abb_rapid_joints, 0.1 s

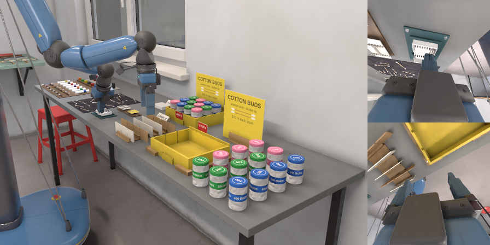R joints 26 16 89 0 -105 -26, 483 -416 162, 0 0 -100, 0 -100 0, 94. L joints -39 6 74 -13 -101 -31, 342 65 26, -14 40 -91, -94 -34 0, 1. Torso joints 736. Base. Camera 275 -1599 511, 26 91 -32, 96 -28 -1
T_ROB_R: MoveAbsJ [26.4,15.8,89.3,0.0,-105.1,-26.4], vmax, fine, tool0;
T_ROB_R: g_MoveTo 94.0;
T_ROB_L: MoveAbsJ [-39.2,5.7,74.4,-12.9,-101.5,-31.2], vmax, fine, tool0;
T_ROB_L: g_MoveTo 0.5;
Set_torso [735.6];
Set_base [0.0,0.0,0.0];

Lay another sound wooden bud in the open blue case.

T_ROB_L: g_MoveTo 12.5;
Set_base [-0.1,-0.2,0.0];
